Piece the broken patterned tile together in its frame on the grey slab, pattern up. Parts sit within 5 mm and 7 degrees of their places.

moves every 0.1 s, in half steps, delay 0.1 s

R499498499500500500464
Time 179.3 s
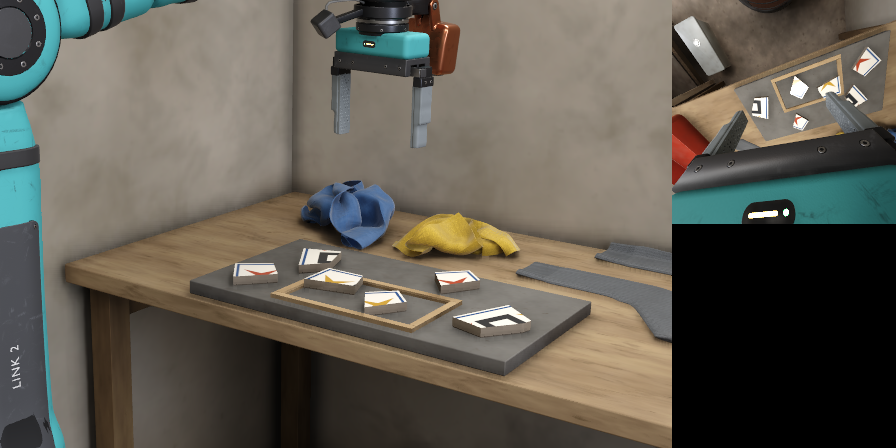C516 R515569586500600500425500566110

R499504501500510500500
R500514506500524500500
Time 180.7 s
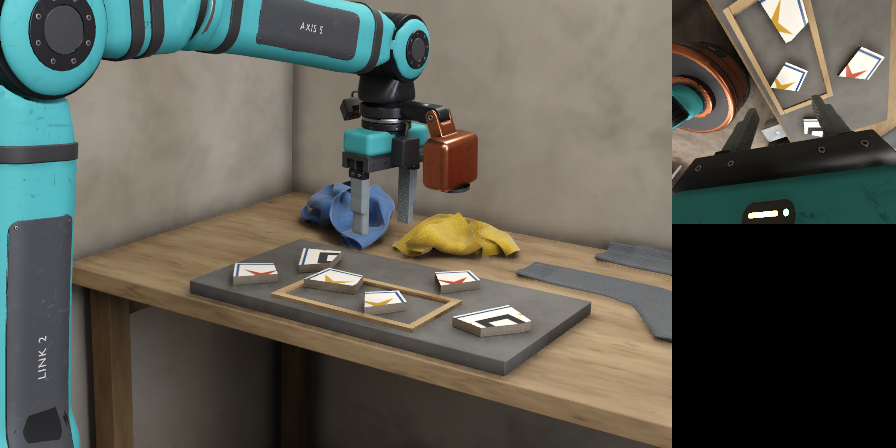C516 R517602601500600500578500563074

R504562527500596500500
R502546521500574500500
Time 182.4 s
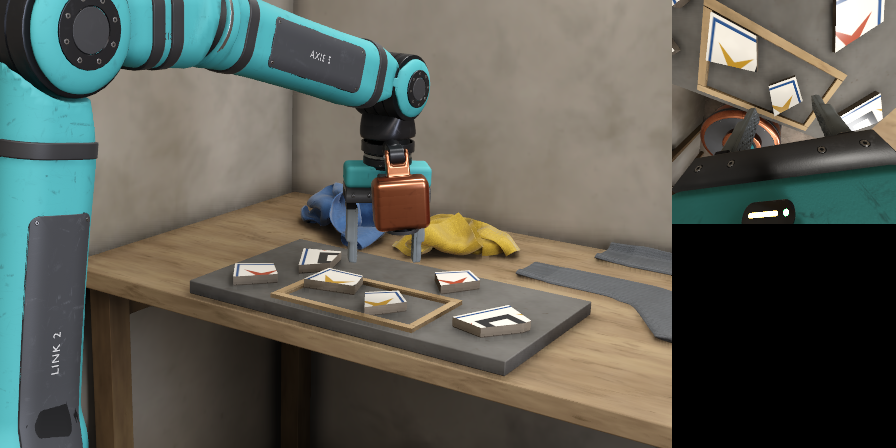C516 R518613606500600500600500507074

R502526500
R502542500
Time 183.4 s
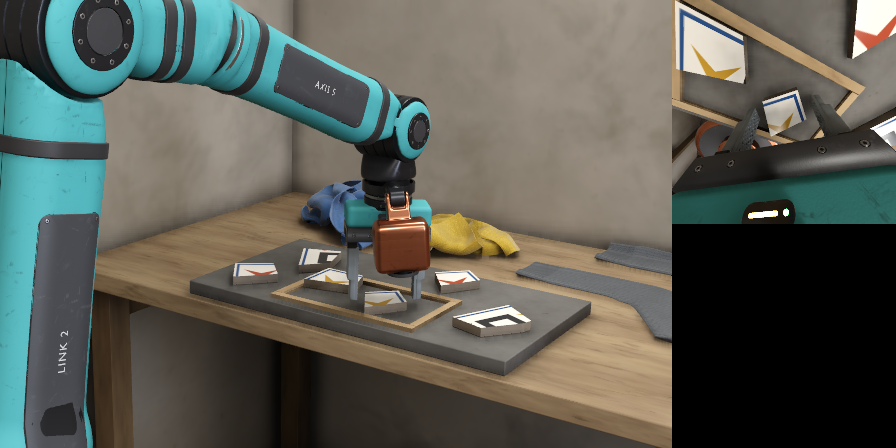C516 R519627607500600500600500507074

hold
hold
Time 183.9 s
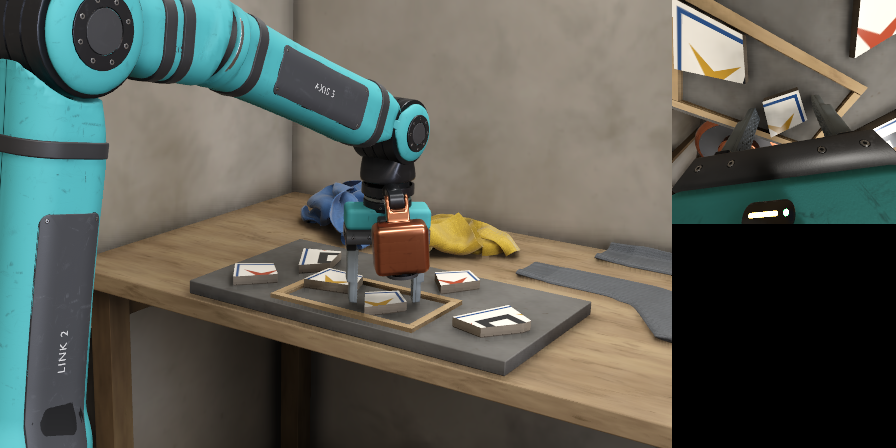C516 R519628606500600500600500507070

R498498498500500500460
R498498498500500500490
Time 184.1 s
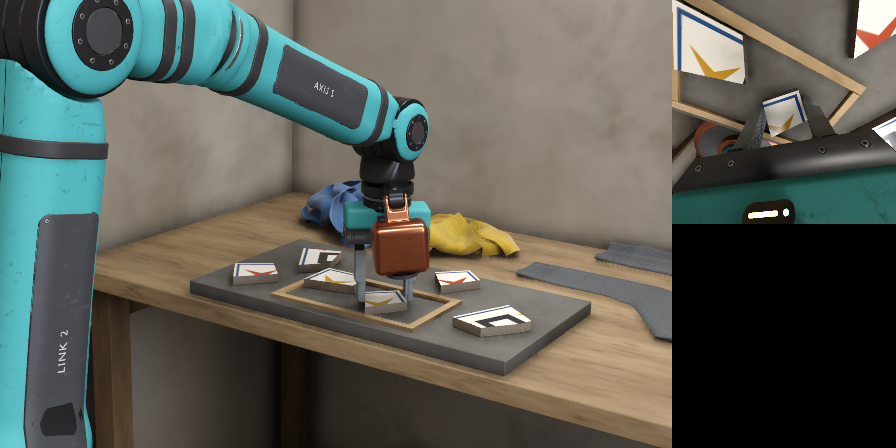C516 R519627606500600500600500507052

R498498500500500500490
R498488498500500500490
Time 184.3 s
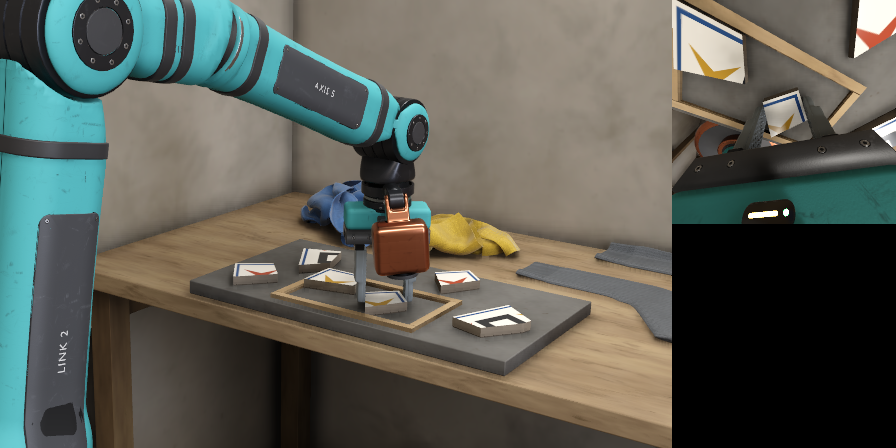C516 R519627606500600500600500507052

R500468498
R496456500500494500500
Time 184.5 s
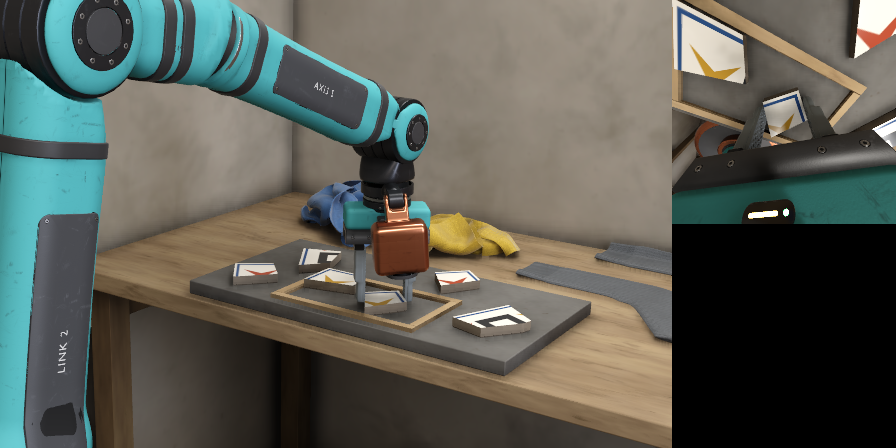C516 R519627606500600500600500507052

R490456501500480500500
R482466505500456500500
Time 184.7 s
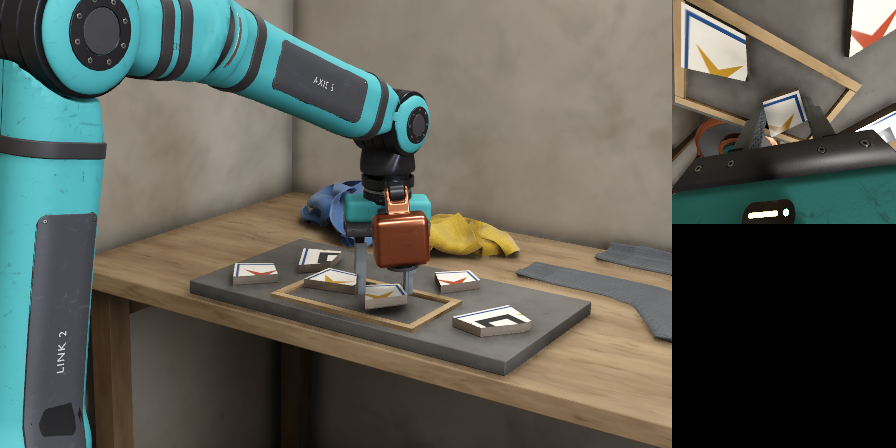C516 R519624606500600500600500508052

R473474507500430500500
R464480510500406500500
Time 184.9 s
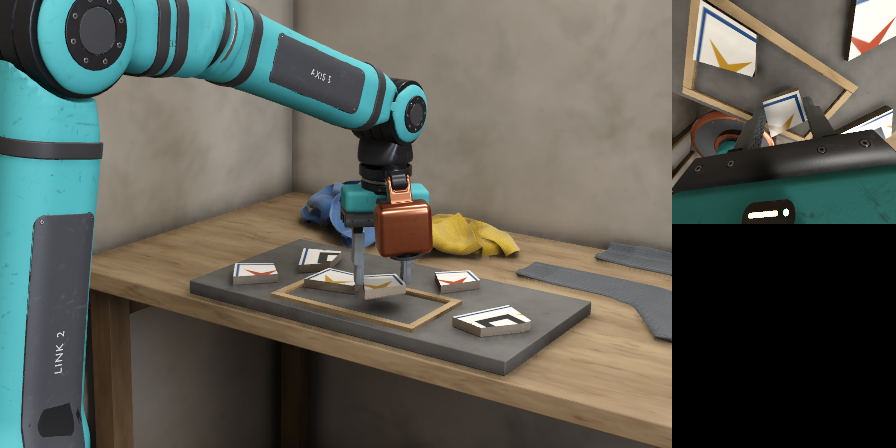C516 R518621607500600500599500517052

R457484513501388498500
R452488514501378498500
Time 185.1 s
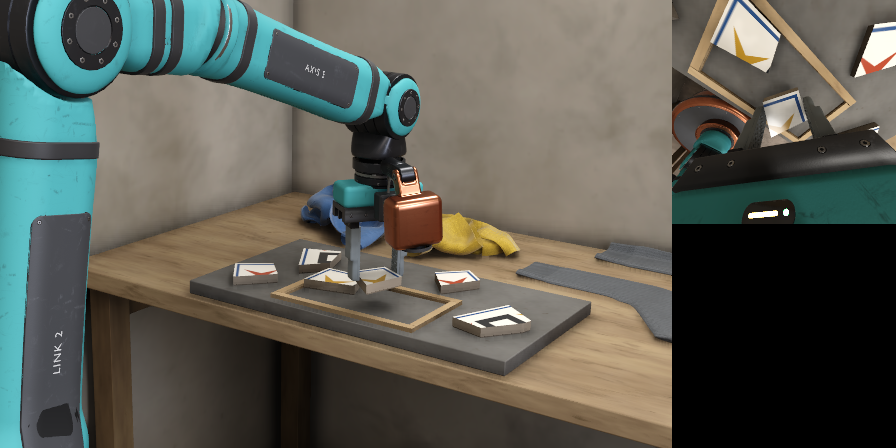C516 R515619608500600500591500541052

R450490514501374498500
R449494515500374500500
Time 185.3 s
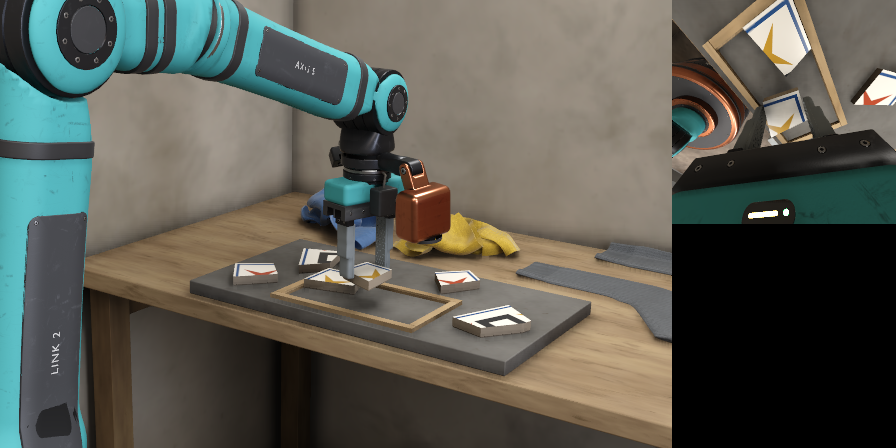C516 R511618609501600500572500570052

R449496514500372500500
R449498515500372500500
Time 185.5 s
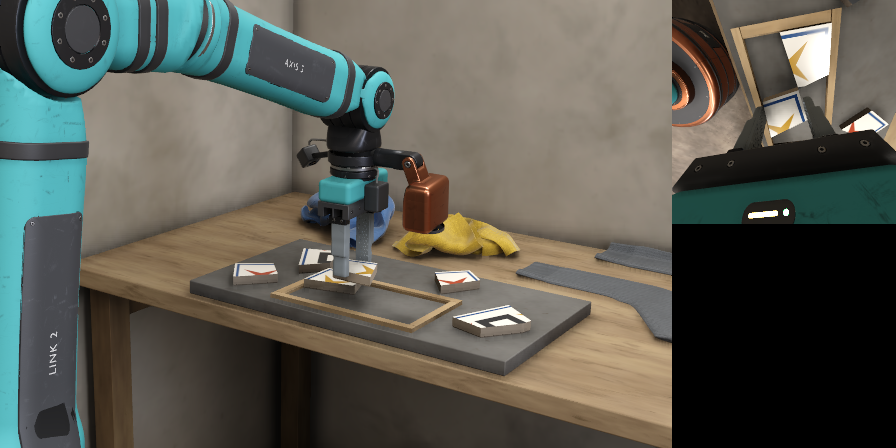C516 R507618610501600500542499591052

R450500513500372500500
R453504513500376500500
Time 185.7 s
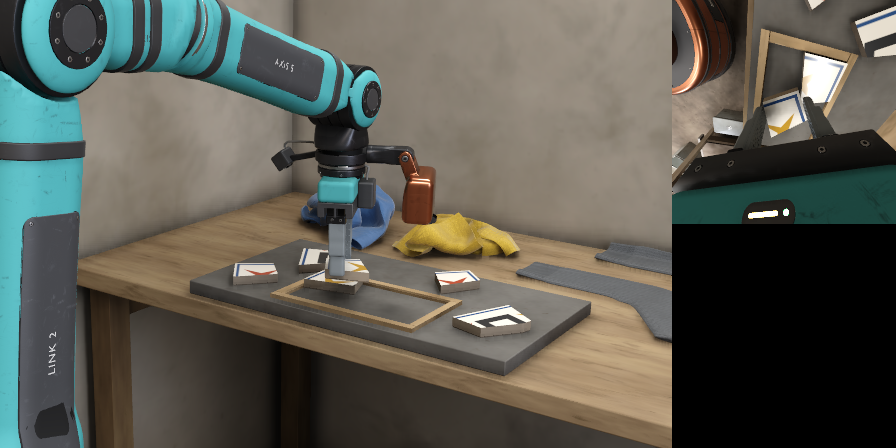C516 R503618612501600500506500600052

R454508512500384500500
R461512511500402500500
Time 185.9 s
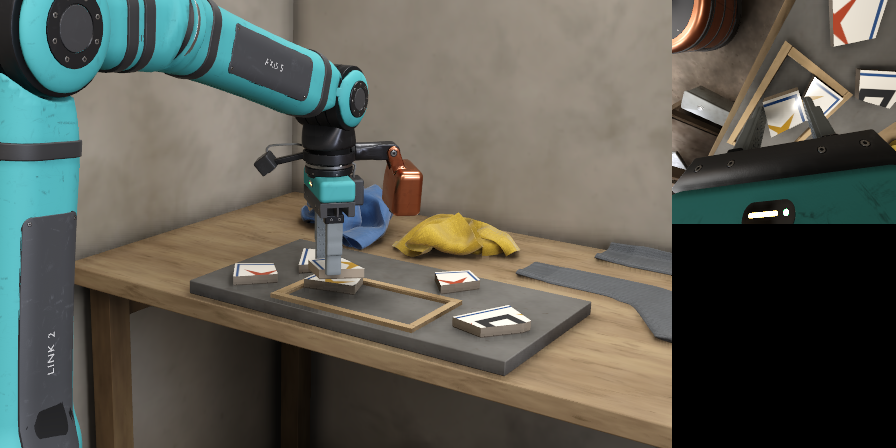C516 R499618613501600500470500595052

R469516507502424501500
R480514503502450501500
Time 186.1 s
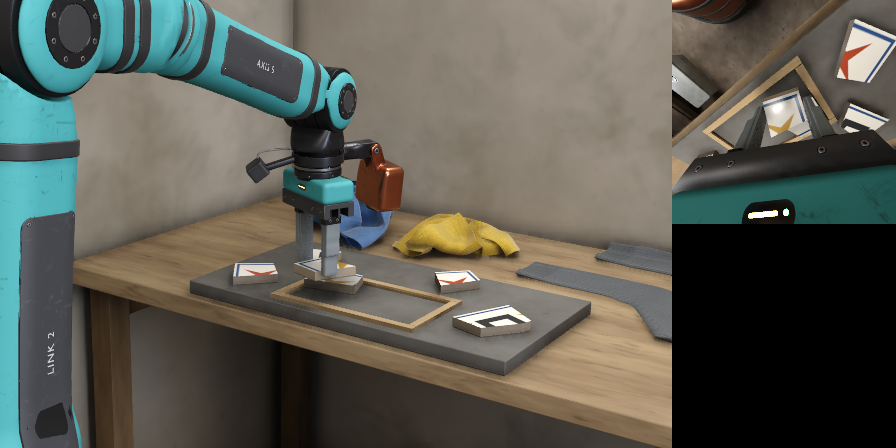C516 R495620614501600500442500581052

hold
R496502499500490500500
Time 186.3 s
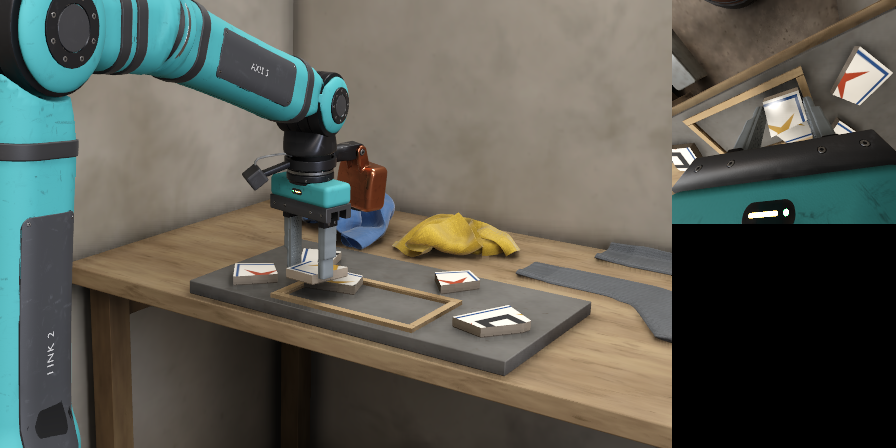C516 R493621615501600501428500570052

hold
hold
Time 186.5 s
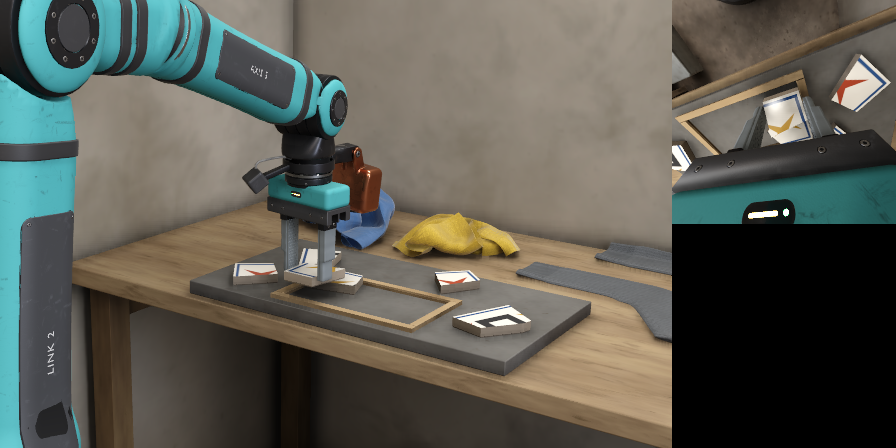C516 R493622615500600501425500567052

R500506497
R500514497
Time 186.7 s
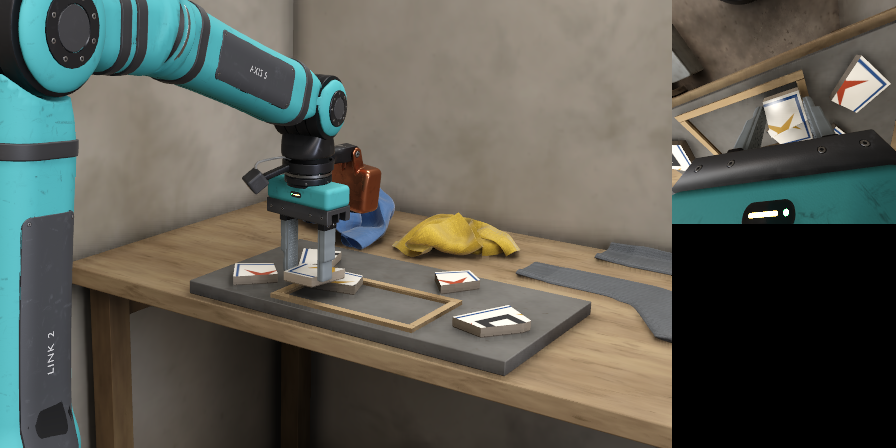C516 R493622615500600500425500566052

R500522497500498500500
R499524499
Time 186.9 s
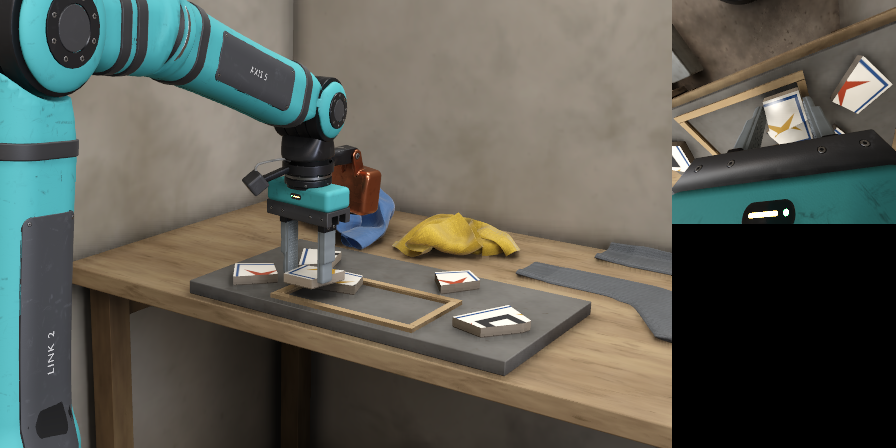C516 R493623615500600500425500566052

R499520498
R499516498
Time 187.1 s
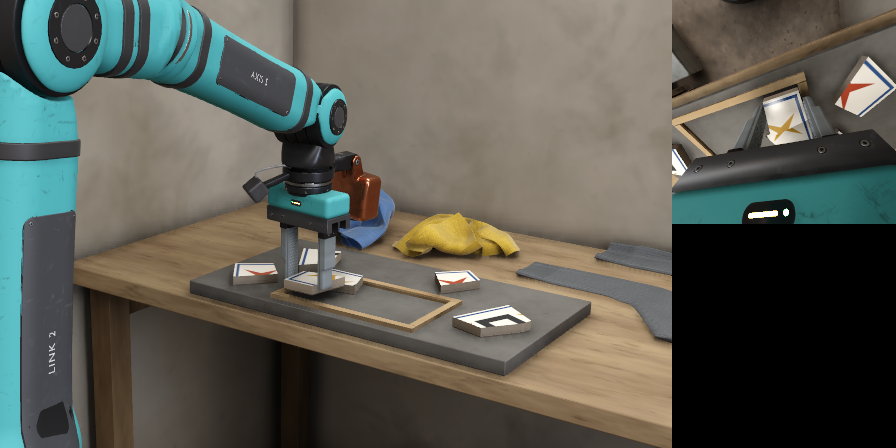C516 R493625615500600500425500566052

R499510498
hold
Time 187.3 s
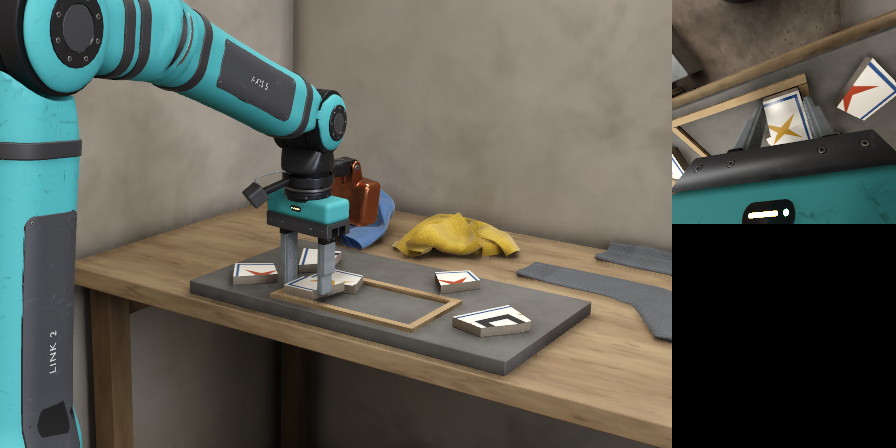C516 R493627615500600500425500566052

hold
R499500498500500500520
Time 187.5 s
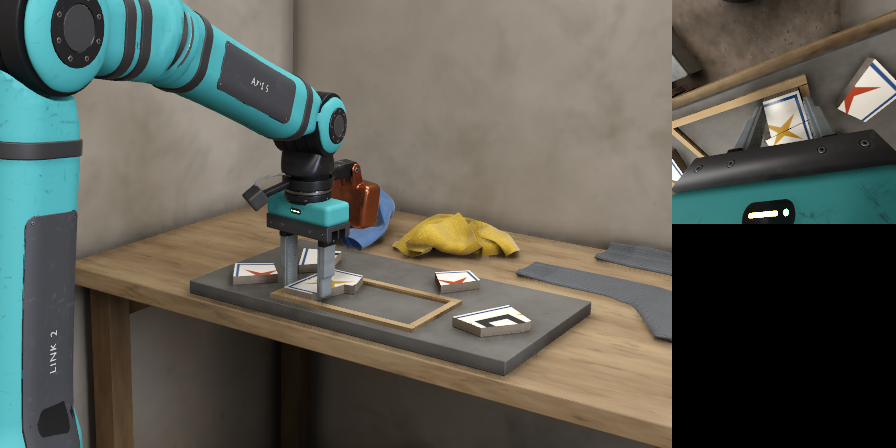C516 R493627615500600500425500566052

hold
hold
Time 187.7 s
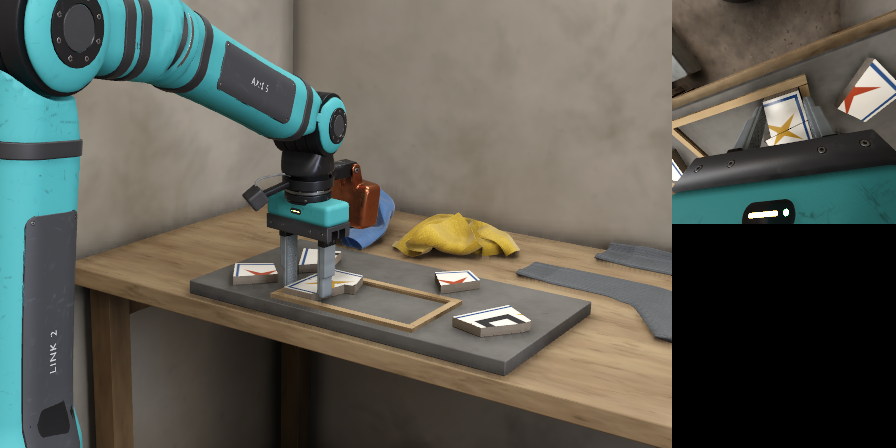C516 R493628615500600500425500566062

hold
R502494499
R502484499
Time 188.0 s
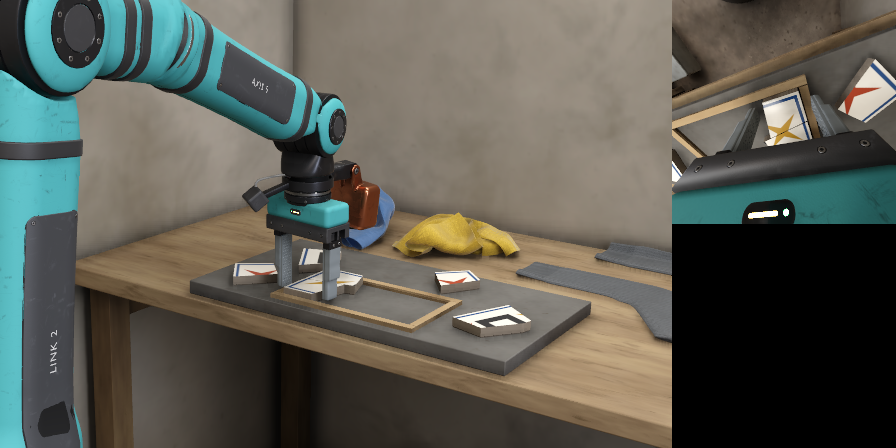C516 R493628615500600500425500566072

R498470501500502500500
R488462510500512500500
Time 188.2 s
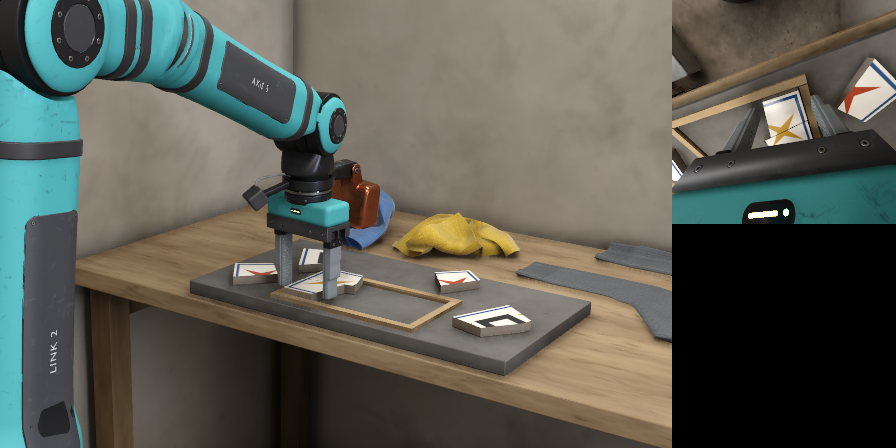C516 R493627615500600500425500566072

R474460522500526500500
R458466543500548500500
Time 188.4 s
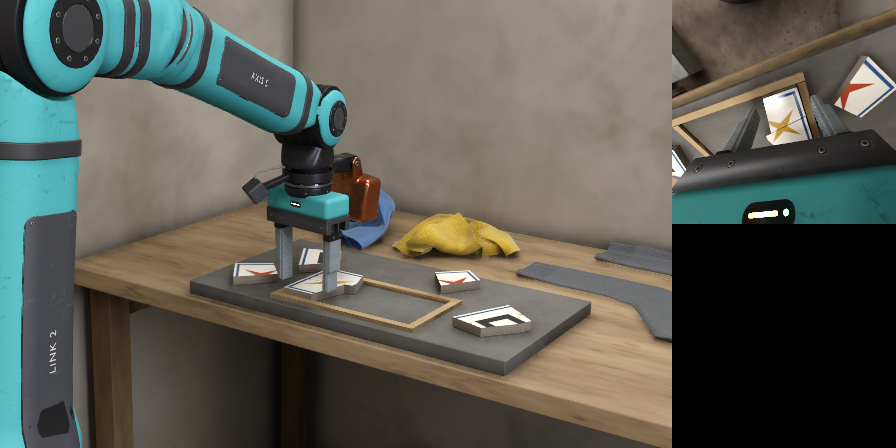C516 R492624615500600500426500567072

R443474562500566500500
R432484573500580500500
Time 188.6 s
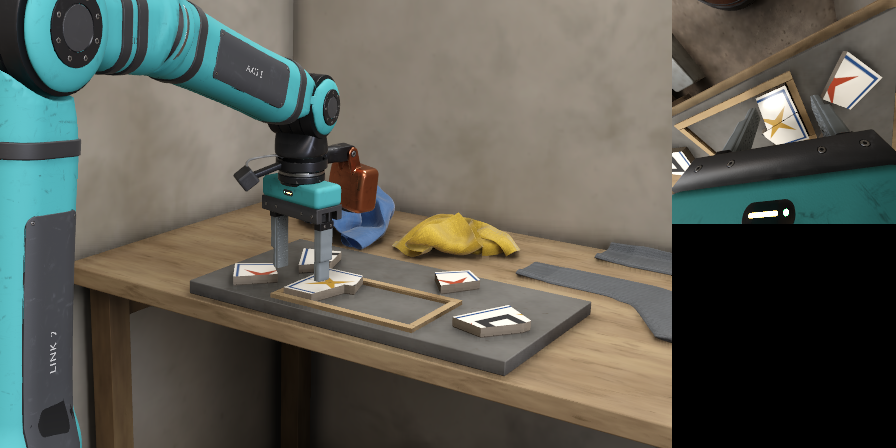C516 R489621618500600500434500575072

R431494576500582500500
R439506565502570501500
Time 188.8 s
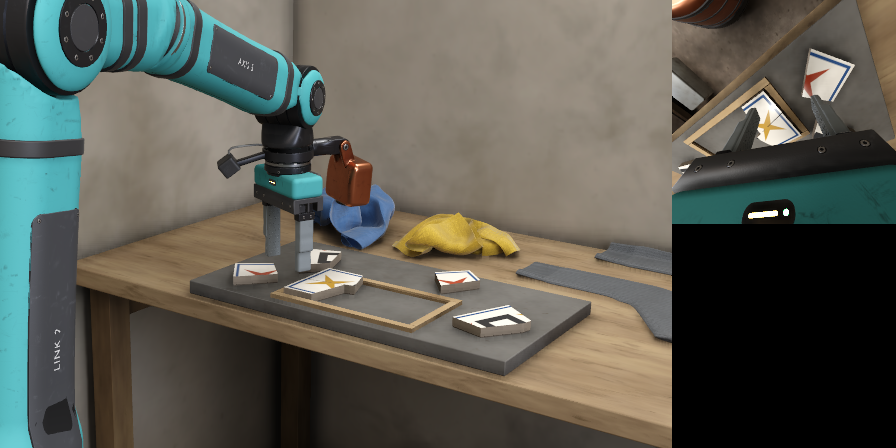C516 R484620624501600500452500588072

R453516548502552501500
R471516527502530501500
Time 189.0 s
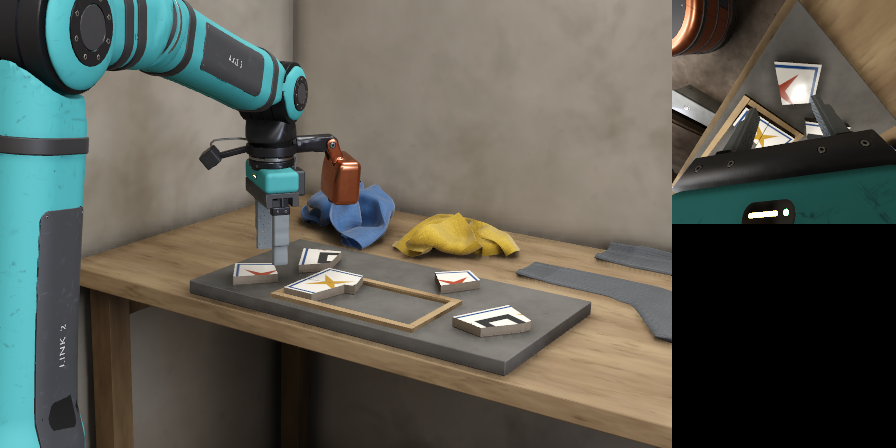C516 R479620630501600500473500596072

hold
hold
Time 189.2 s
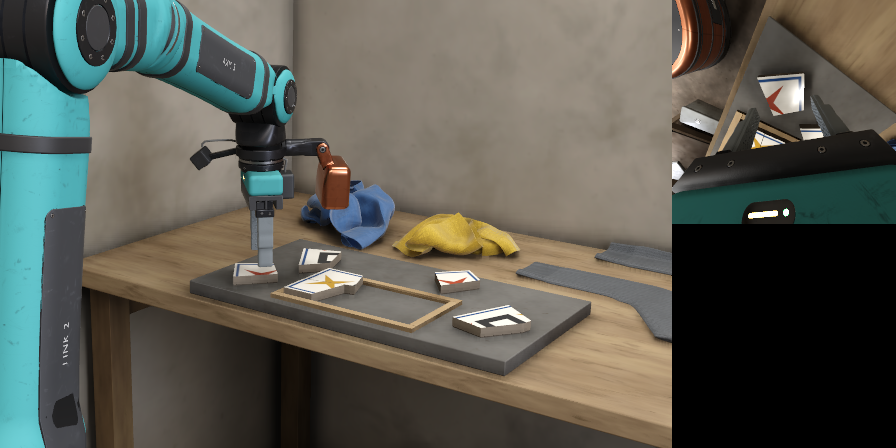C516 R476622633501600500482500598072

R500496498500502502500
hold
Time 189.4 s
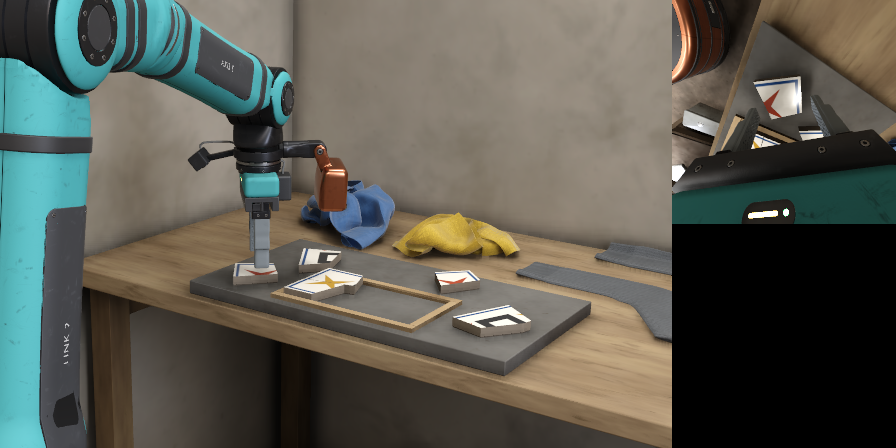C516 R475622634501600500486500599072

hold
hold
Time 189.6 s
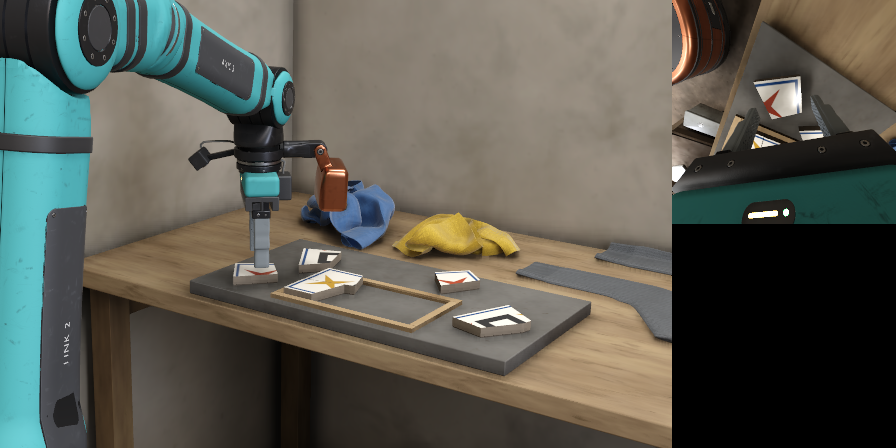C516 R475622634500600500486500599072

R501510496
R501522496
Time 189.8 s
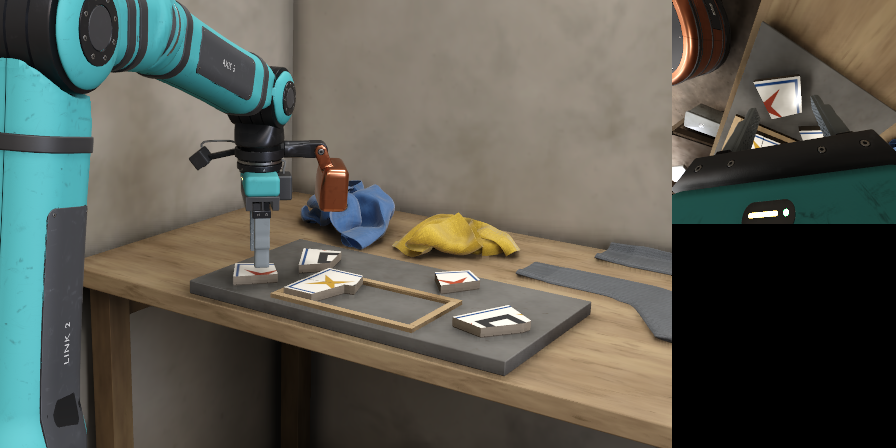C516 R475622634500600500486500599072

R501530496
R500526498
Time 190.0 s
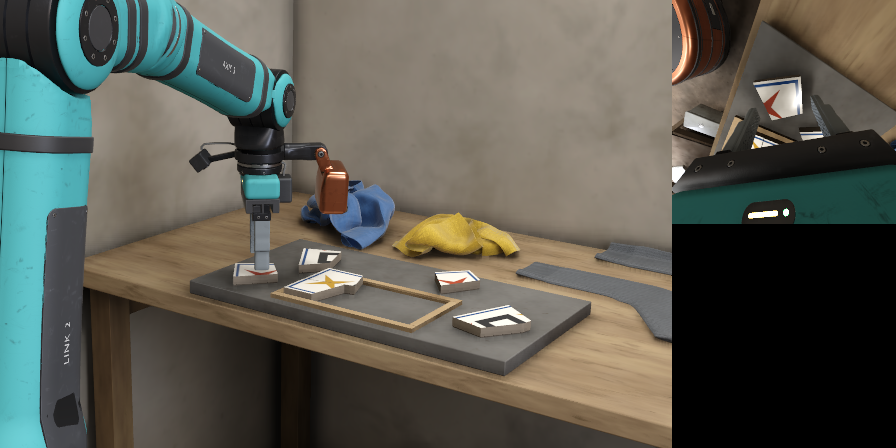C516 R475624634500600500486500599072

R500516498
hold
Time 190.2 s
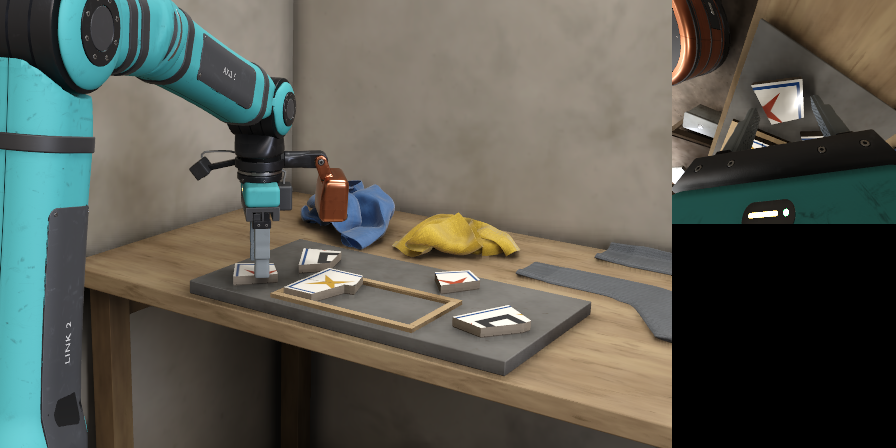C516 R475626634500600500486500599072

hold
hold
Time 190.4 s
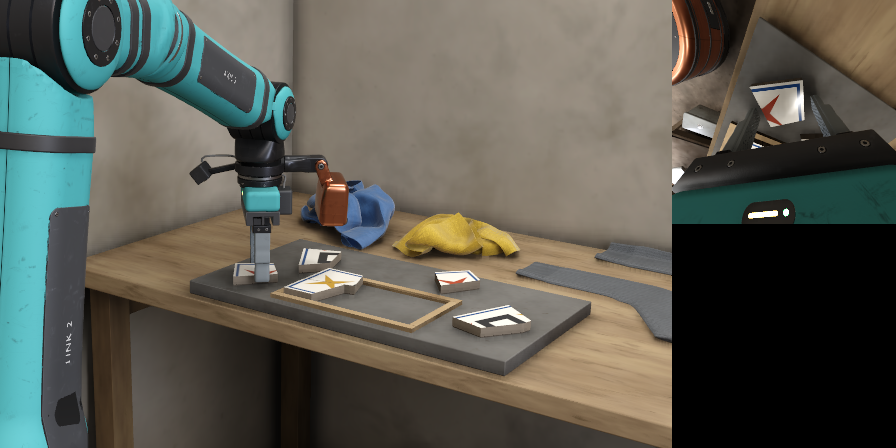C516 R475628634500600500486500599072

R500498498500500500460
R500498498500500500460
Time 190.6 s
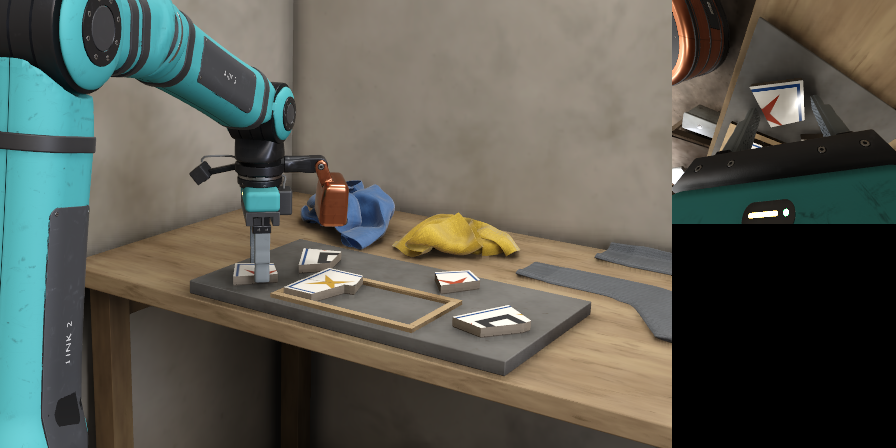C516 R475628634500600500486500599072

R500498498500500500460
R500498498500500500490
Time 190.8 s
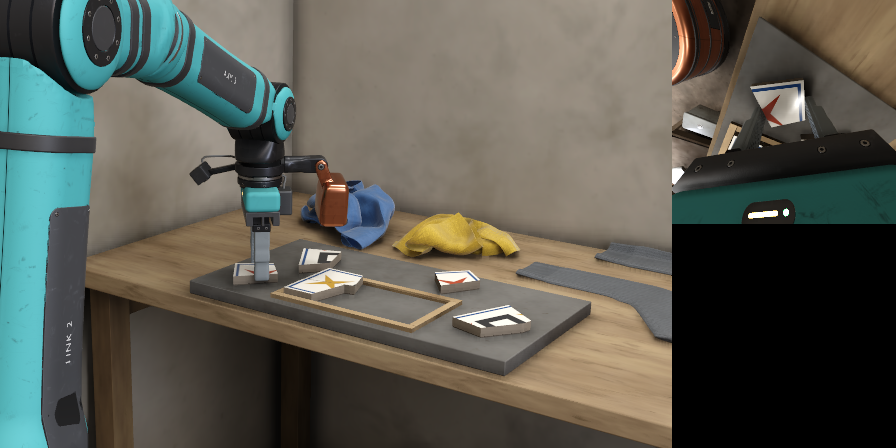C516 R475628634500600500486500599055

R500494498500500500490
R500478498500500500490
R501460496500498500500
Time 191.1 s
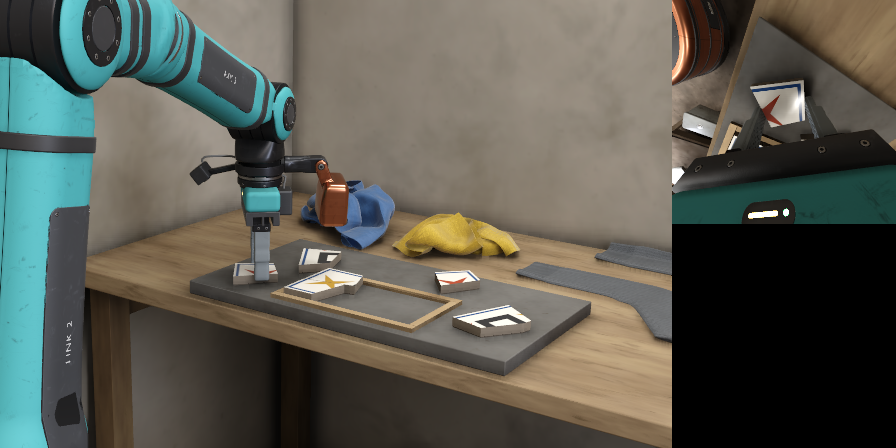C516 R475627634500600500486500599055

R507454491502486500500
R519460482502470500500
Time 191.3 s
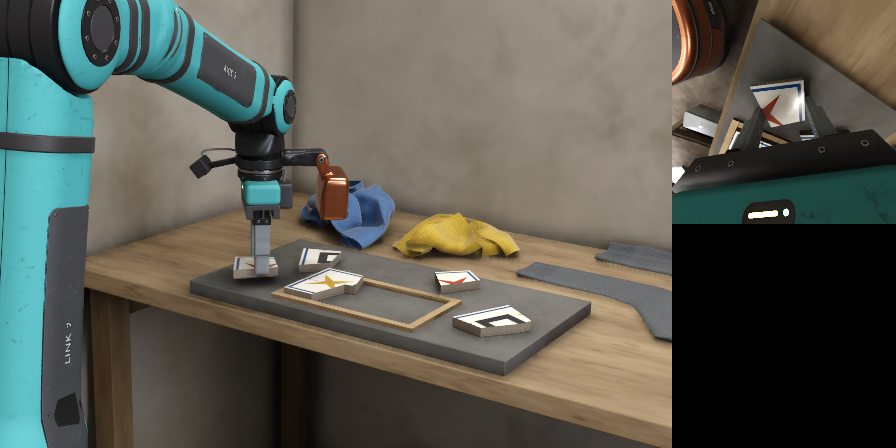C516 R475624634500600500486500599055

R535472469500446500500
R550478457500426498500
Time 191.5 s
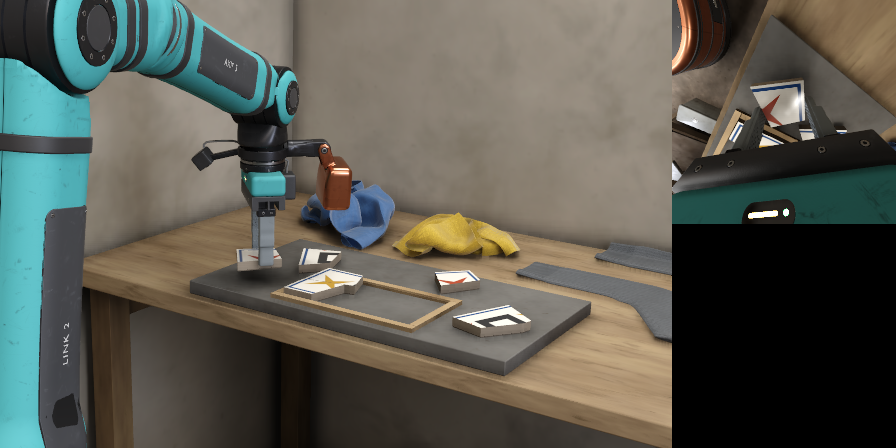C516 R477621633500600500476500597055

R563482448501406498500
R571484441501394498500
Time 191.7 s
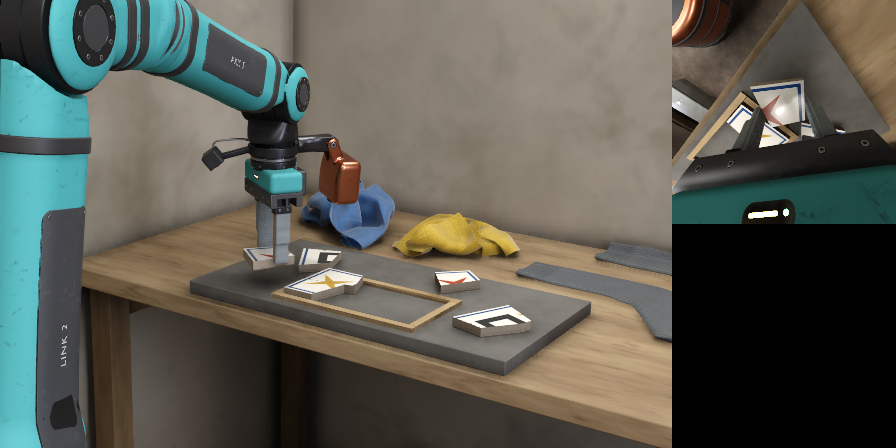C516 R481620629500600500455500589055

R575488437500386500500
R577490436500384500500
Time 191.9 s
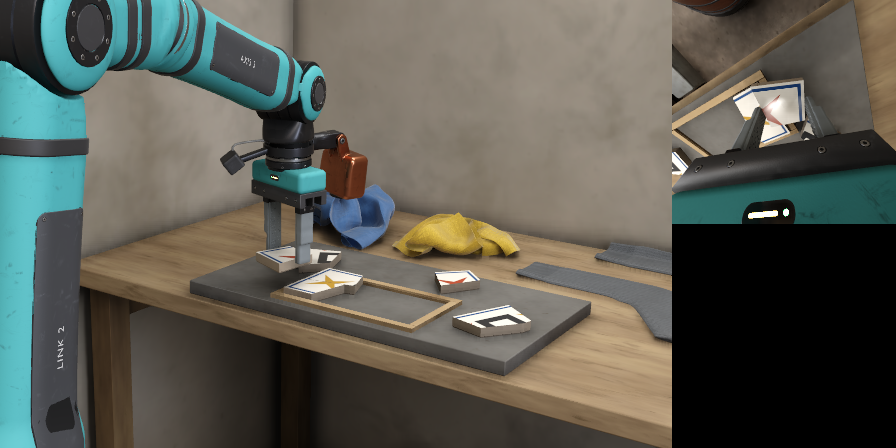C516 R487619624500600500430500571055

R577492437499382498500
R578494435499382498500
